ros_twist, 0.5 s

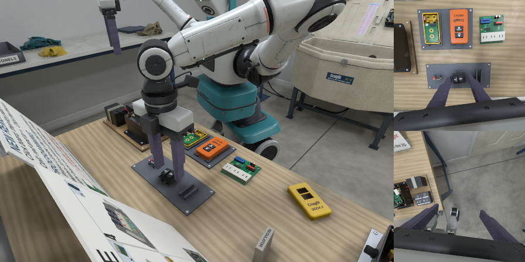R 440 -159 1103, 0 0 -100, 0 -100 0, 128. L 421 408 940, 0 0 -100, -47 88 0, 54. Base. Camera 517 820 1319, -32 -77 -55, -92 40 -2

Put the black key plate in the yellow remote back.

right_twist: {linear: {x: 0.000, y: 0.000, z: 0.000}, angular: {x: 0.00, y: 0.00, z: 0.00}}
right_gripper: {position: 0.128}
left_twist: {linear: {x: 0.001, y: -0.002, z: -0.025}, angular: {x: -0.01, y: 0.00, z: -0.01}}
left_gripper: {position: 0.054}
cmd_vel: {linear: {x: 0.000, y: 0.000}, angular: {z: 0.000}}
